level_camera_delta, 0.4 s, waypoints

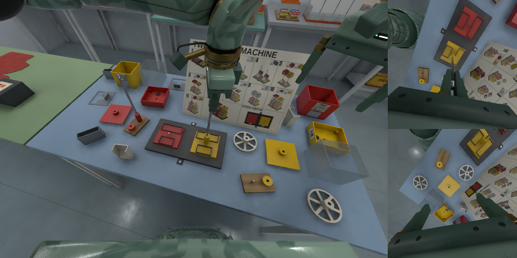R 289 193 243, -1 100 -1, -67 0 75, 110. L 51 269 275, -1 100 0, 1 0 100, 7. Base. Head 0 54. Camera 496, 0 81 59, 100 0 0

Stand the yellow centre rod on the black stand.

R500500500 L501509500500500500493 B500500500
